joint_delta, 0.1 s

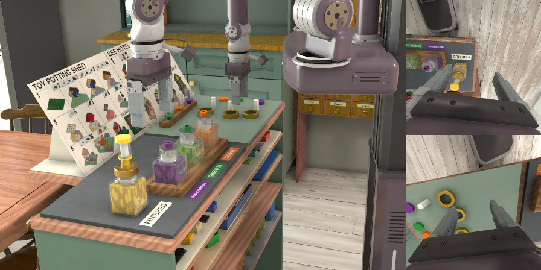R joints 27 28 50 102 -2 0 -13, 300 -312 970, -1 0 -100, 21 98 0, 74. L joints 30 27 14 99 0 40 -50, 413 393 1154, 1 0 -100, 34 94 0, 94. Torso joints 902. Base. Camera 120 1490 1534, 16 -92 -36, -99 -15 -4

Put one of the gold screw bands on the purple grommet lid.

R599520532431514517386500 L500508486508499498501500 B500500500
